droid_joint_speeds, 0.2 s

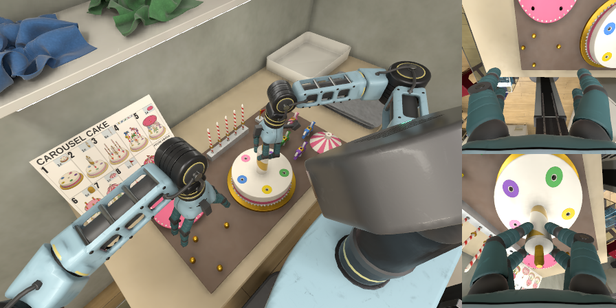R joints 98 72 -99 126 -87 78 83, 404 -226 1031, 8 16 -98, -87 50 1, 16, tips 19 -16 129, 19 16 130, -19 16 130, -19 -16 130. L joints 103 37 -84 124 -74 95 -2, 340 76 1119, 0 0 -100, 0 -100 0, 112, tips 19 66 131, 19 -66 131, -19 -66 131, -19 66 131. Torso joints 759. Base. Camera 97 168 1664, 47 -39 -79, -69 -72 -6

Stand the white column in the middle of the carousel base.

[-0.02, 0.00, -0.01, -0.01, -0.02, -0.02, -0.01, 0.99, 0.000, 0.000, 0.000, 0.000, 0.000, 0.000, 0.000, 0.000, 0.000, 0.000, 0.000, 0.000, 0.00, 0.00, 0.00, 0.00, 0.00, 0.00, 0.00, 0.00, 0.000, 0.000, 0.000, 0.000, 0.000, 0.000, 0.000, 0.000, 0.000, 0.000, 0.000, 0.000, 0.000, 0.000, 0.000, 0.00]
